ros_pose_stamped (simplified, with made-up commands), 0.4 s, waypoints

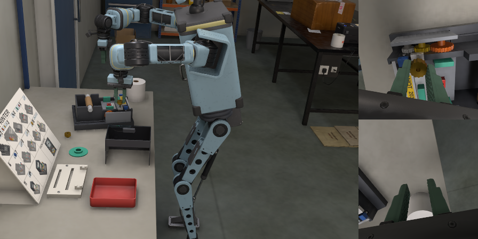R 506 -219 201, 0 0 -100, -5 -100 1, 30. L 393 144 129, 0 0 -100, 99 -14 0, 25. Base. Camera 269 2025 959, -8 -90 -44, -100 5 7
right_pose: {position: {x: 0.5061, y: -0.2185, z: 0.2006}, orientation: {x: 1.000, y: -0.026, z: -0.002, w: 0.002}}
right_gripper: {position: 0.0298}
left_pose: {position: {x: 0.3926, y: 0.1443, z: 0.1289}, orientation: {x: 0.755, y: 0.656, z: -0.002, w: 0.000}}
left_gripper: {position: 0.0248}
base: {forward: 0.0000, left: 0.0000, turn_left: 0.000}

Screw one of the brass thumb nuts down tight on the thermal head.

left_pose: {position: {x: 0.3927, y: 0.1454, z: 0.1212}, orientation: {x: 0.732, y: 0.681, z: 0.001, w: -0.003}}
left_gripper: {position: 0.0000}
base: {forward: 0.0001, left: 0.0000, turn_left: 0.000}
